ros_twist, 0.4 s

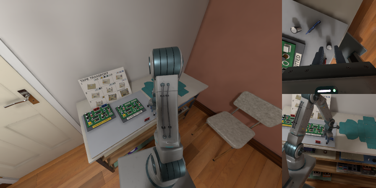R 431 -113 64, 0 0 -100, -72 -70 0, 29. Base. Camera 3 128 727, 70 -20 -69, -27 -96 0

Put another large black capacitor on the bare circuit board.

twist: {linear: {x: 0.000, y: -0.001, z: -0.011}, angular: {x: 0.00, y: 0.00, z: 0.00}}
gripper: {position: 0.029}
cmd_vel: {linear: {x: 0.000, y: 0.000}, angular: {z: 0.000}}
